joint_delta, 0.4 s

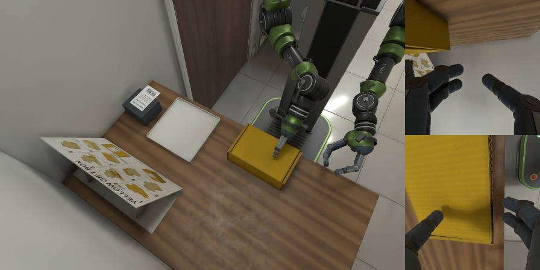R joints -45 2 99 -40 -65 -128, 476 51 104, 21 -1 -98, -98 3 -21, 81, tips 0 -50 146, 12 49 147, -12 49 147. L joints 1 -30 105 -105 -22 1, 479 225 136, 91 -29 -30, 35 93 15, 26, tips 0 22 145, 12 -21 146, -12 -21 146. Torso joints 775. Base. Camera 930 103 979, -34 -32 -88, -55 83 -9

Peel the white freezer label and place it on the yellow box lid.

R500504529510473477501t500500500i500500500m500501500 Lt500500500i500499500m500500500 B500500500
